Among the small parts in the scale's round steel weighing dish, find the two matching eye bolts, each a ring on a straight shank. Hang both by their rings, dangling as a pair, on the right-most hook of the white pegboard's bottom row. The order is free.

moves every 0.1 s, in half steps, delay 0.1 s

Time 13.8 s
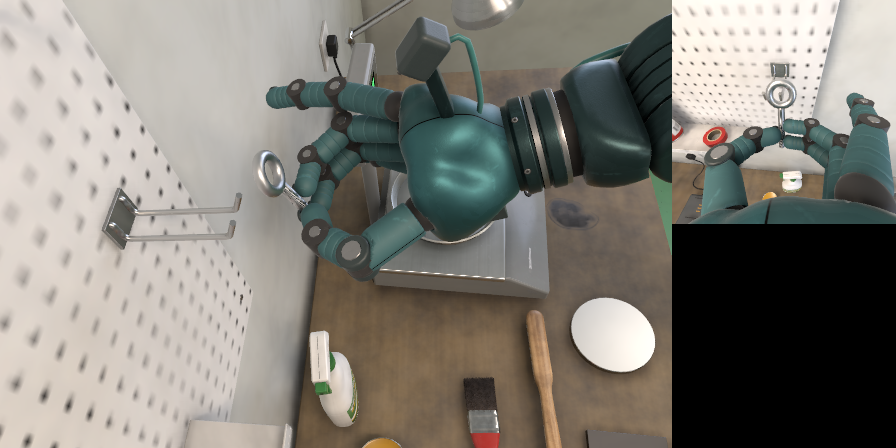C558 R484580302404529500500500600002t500487629i535578645m512507631r488507630l465578645

R481518497
R482516499
R484512501
R486510500
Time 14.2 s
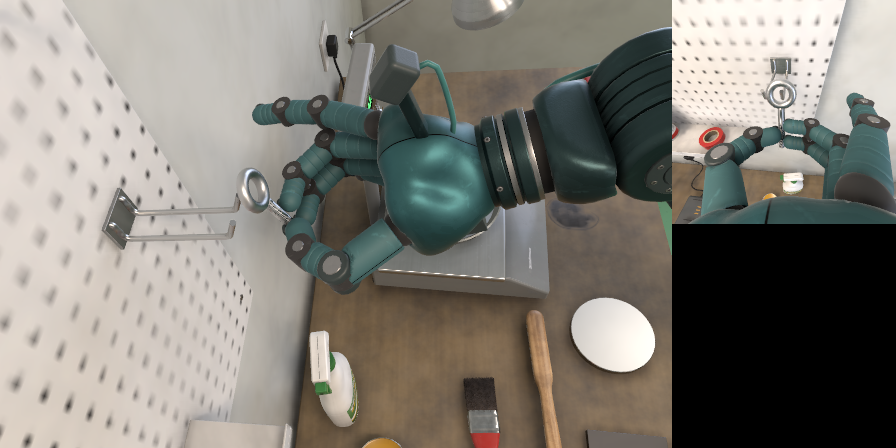C558 R480584302405530500500500600002t500487629i535578645m512507631r488507630l465578645

R486508500
R488510500
R490512502
R494512501
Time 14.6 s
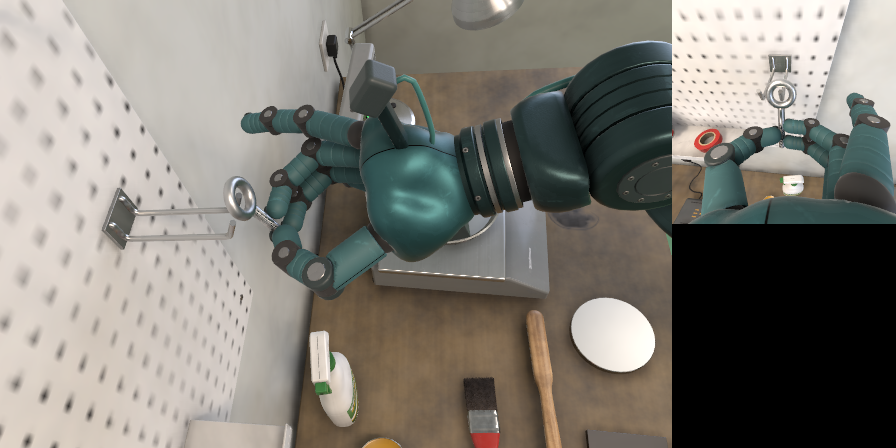C558 R478586302405530500500500600002t500487629i535578645m512507631r488507630l465578645

R492512501
R490512500
R488510500
R488510500
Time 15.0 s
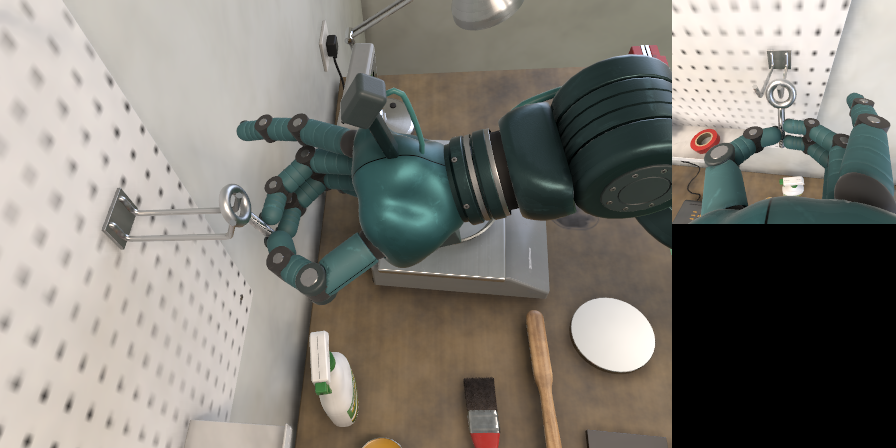C558 R476588302405530500500500600002t500487629i535578645m512507631r488507630l465578645

R486506502
R486504502501500504500
R484502501501500508500
R484502501500500512500
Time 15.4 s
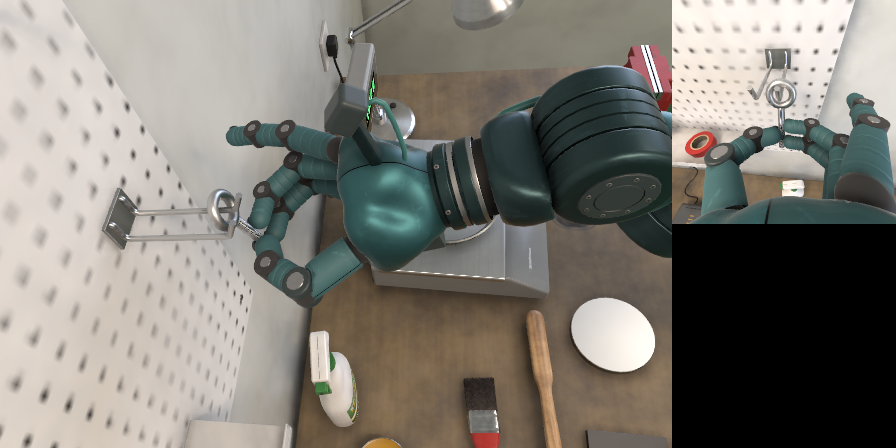C558 R473589302404528500500500600002t500487629i535578645m512507631r488507630l465578645

R480504501501500516500
R478504502499500520500
R474506502500500522500
R472508503499502520500
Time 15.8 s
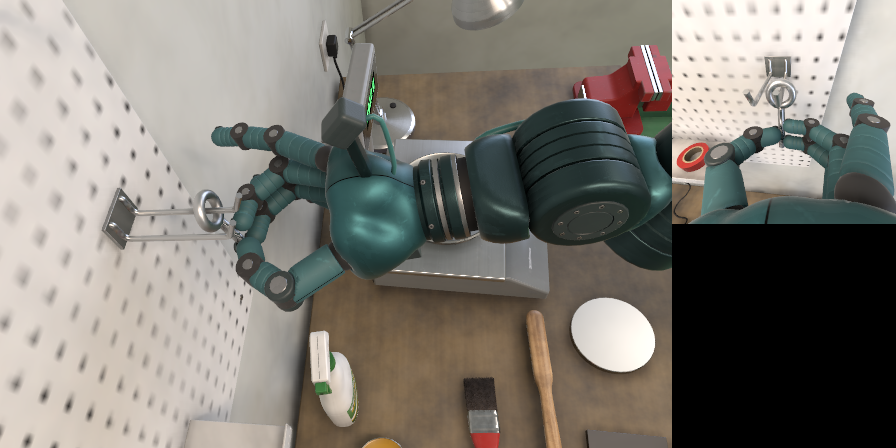C558 R469590302401515500500500600002t500487629i535578645m512507631r488507630l465578645

R478508502500502514500
R486506500
R494502501500500502500
hold
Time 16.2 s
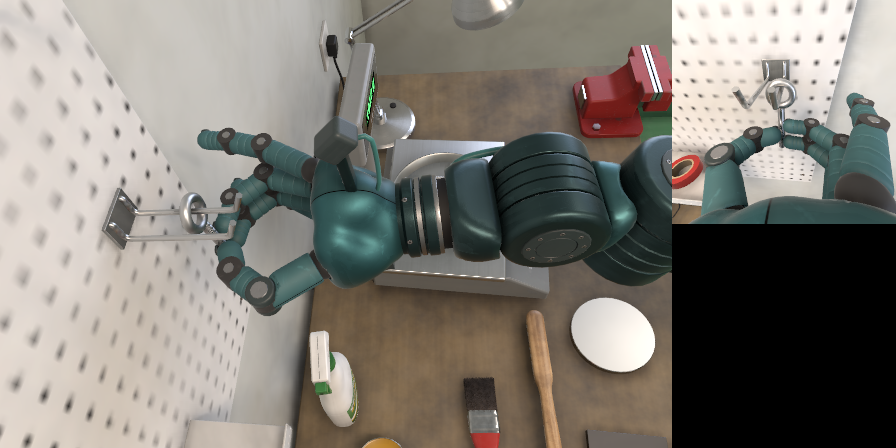C558 R465591303400509501501500600002t500487629i535578645m512507631r488507630l465578645

R500500500
hold
hold
Rt500502499m500499500r500498499
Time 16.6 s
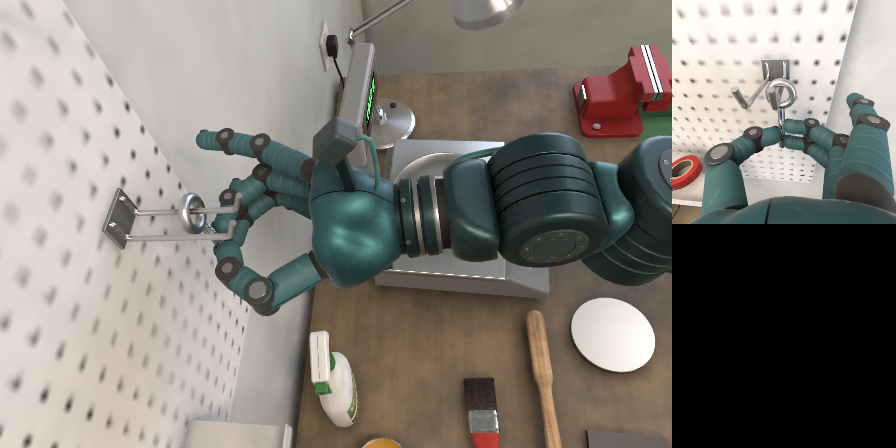C558 R465591303400509501501500600002t500487629i535578645m512507631r488507630l465578645

Rt500500499m500499500r500499500
Rt500499500m500501500r500501500
hold
Rt500498500m500502500r500502500
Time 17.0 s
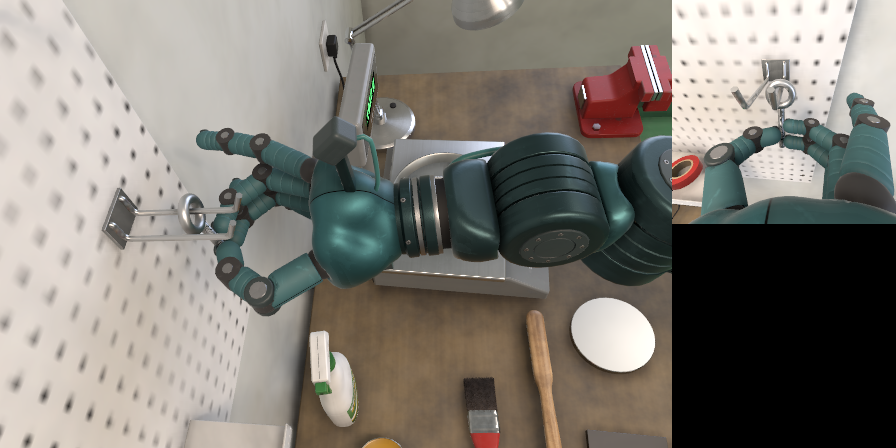C558 R465591303400509501501500600002t500487629i535578645m512507631r488507630l465578645

Rt500496500i500510495m500506500r500506500l500510495
Rt500494500i500514492m500508500r500508500l500514492
Rt500496500i500518489l500518489
Ri500516489l500516489
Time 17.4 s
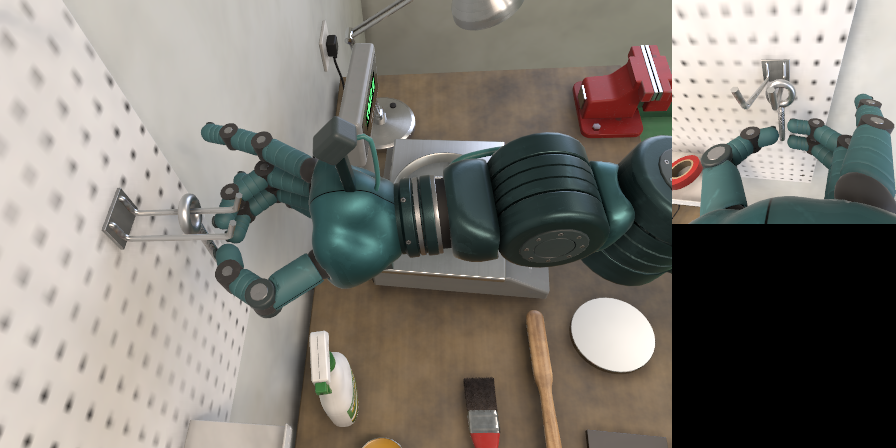C558 R465591303400509501501500600013t500483629i535590639m512514631r488514630l465590639

Ri500511491l500511491
Ri500507494l500507494
hold
R506500499502500500500i500504496l500504496
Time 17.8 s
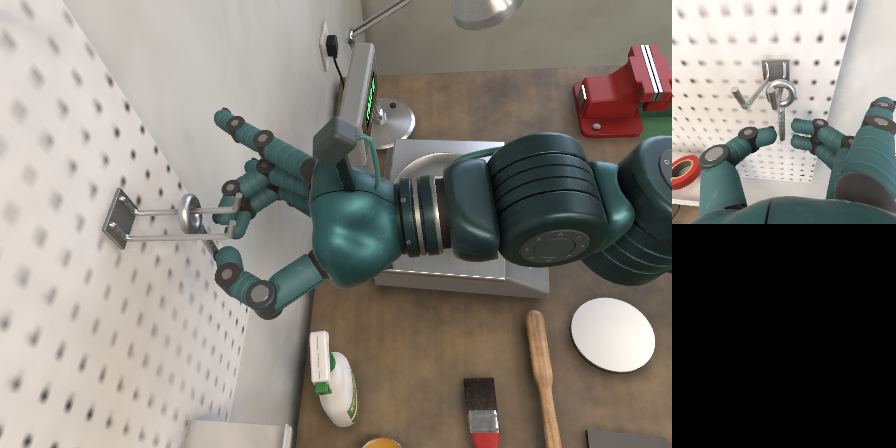C558 R465591303400509501501500600015t500482628i535599632m512516631r488515630l465599632

R516500499508498497500
R537502502517498493500
R556506509528498487500l500502498
R569512513536498482500
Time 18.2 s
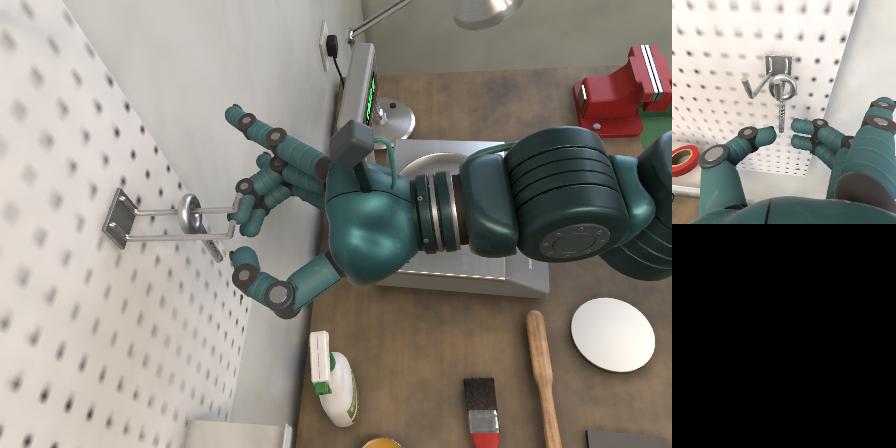C558 R472591303401513501500489599016t500482629i535599632m512516631r488515630l465599632

R568520521537496480500
R565526526537496480500
R560534533537496480500l500502498
R557538537537496478500
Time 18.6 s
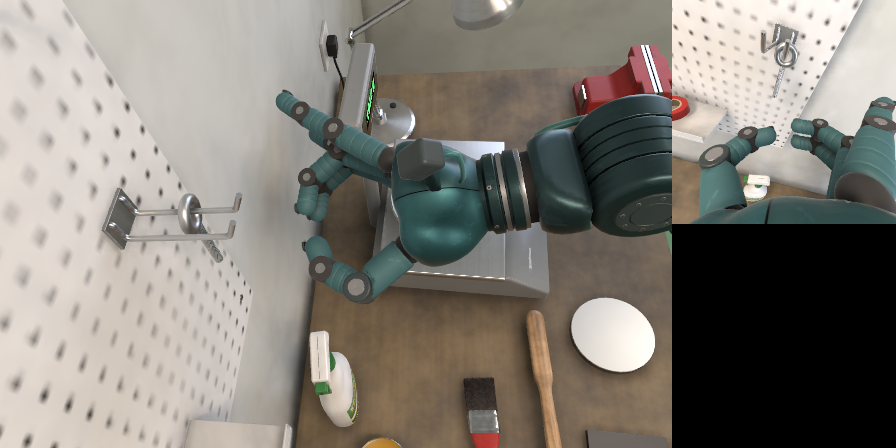C558 R485596308403526504494464593016t500482629i535599632m512516631r488515630l465598633

R551542542537496478500
R546544545537496478500l500505495
R542548546537494478500
R538550548535494476500
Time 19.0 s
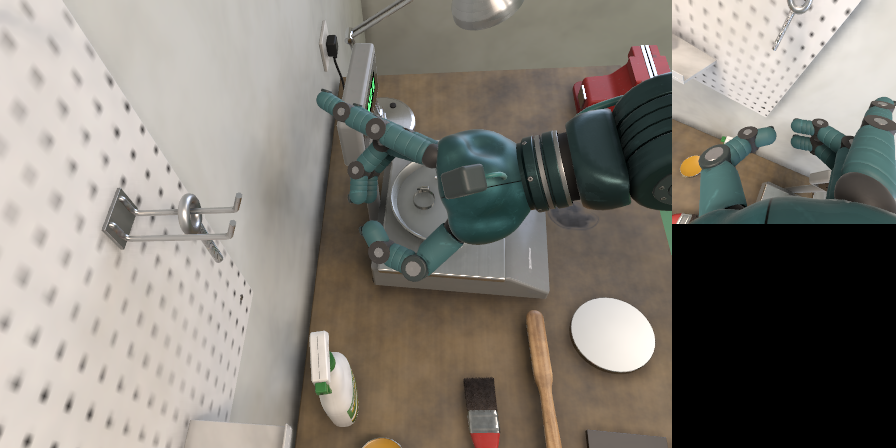C558 R495606317408538509484443581016t500482629i535599632m512516631r488515630l465597634

R537550551534494474500
R535552551534492474500
R533552551532490474500
R531552554530490475500
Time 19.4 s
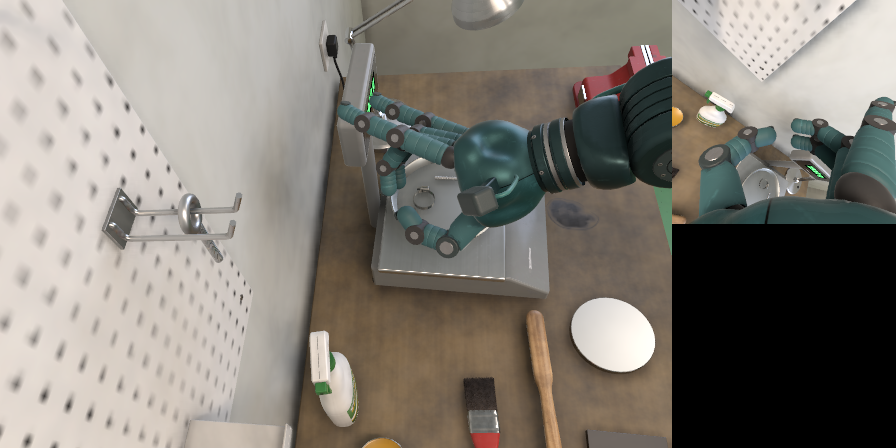C558 R502616327415550514469430564016t500482629i535599632m512516631r488515630l465598633

R529556556532490472500
R529556556532488472500
R529556556528486471500
R528558558528486471500
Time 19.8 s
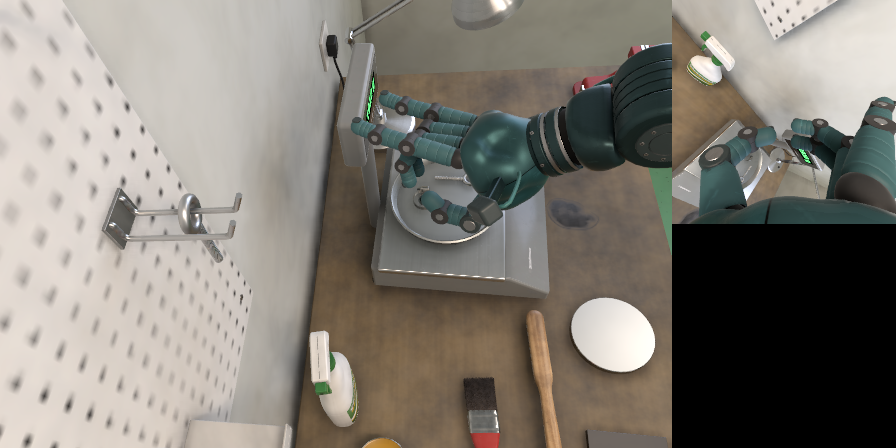C558 R508627338424562519451426546016t500482629i535599632m512516631r488515630l465598633

R526558559525484470500
R525560557525482470500
R526560559523482470500
R526560559521480470500
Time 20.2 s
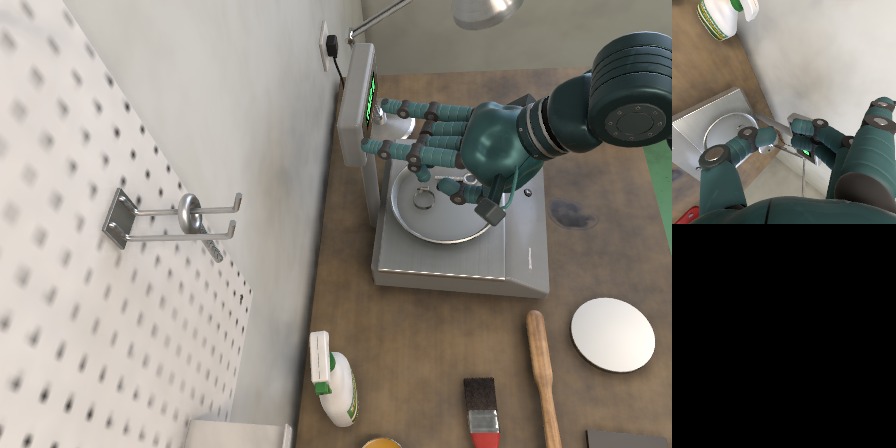C558 R514639350435573522432431526016t500482629i535599632m512516631r488515630l465598633

R524562561521480468500
R524562561519478469500
R526562561517476469500
R524564563515476469500
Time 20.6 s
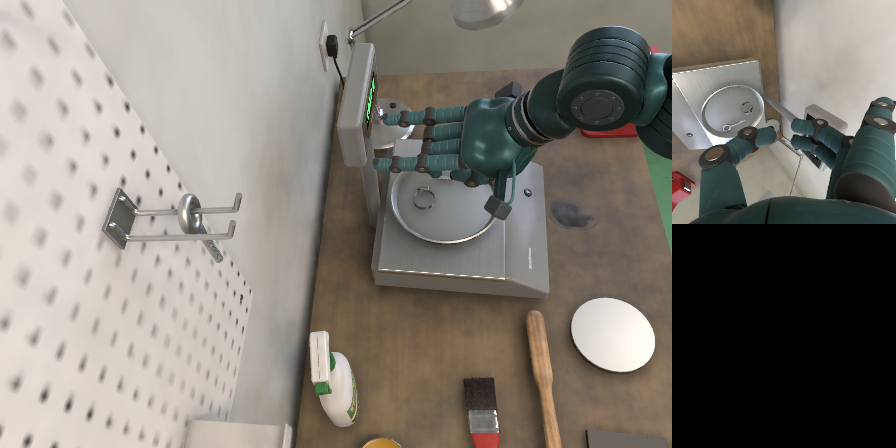C558 R519652362448582523416445505016t500482629i535599632m512516631r488515630l465598633

R522564561513474469500
R522564561511472470500
R522564563509472470500
R520568562507472470500
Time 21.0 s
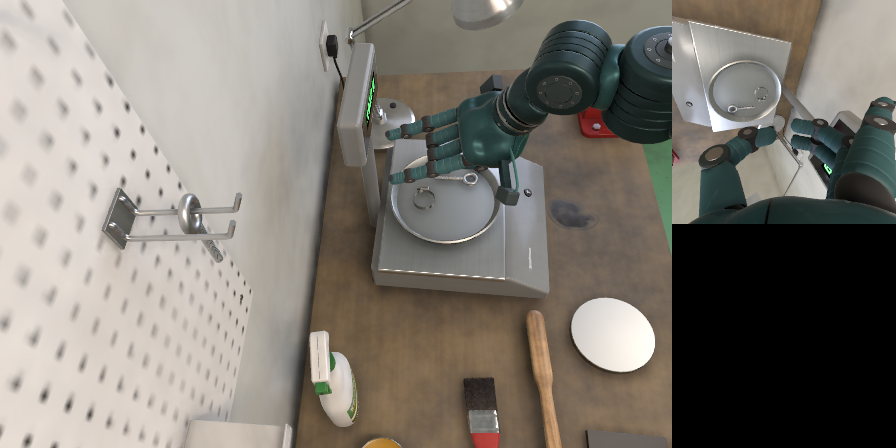C558 R524665375461590521408464484016t500482629i535599632m512516631r488515630l465598633

R518568560503470471500
R516570562501468471500
R516570560502468473500
R514572559500466474500
